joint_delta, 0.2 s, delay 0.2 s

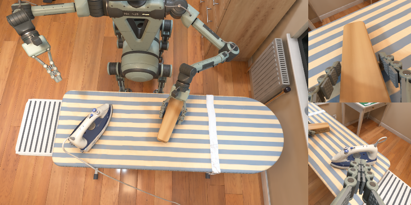R joints 112 73 -69 104 -73 74 3, 563 -280 1121, 67 47 -57, 57 -82 0, 0. L joints 61 55 -45 118 -125 72 34, 645 190 889, 74 -25 -62, -32 -95 0, 81. Torso joints 233. Camera 946 107 1945, -34 0 -94, -4 100 1

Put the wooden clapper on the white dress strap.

R500500500500500500500501 L511482495476501506491500
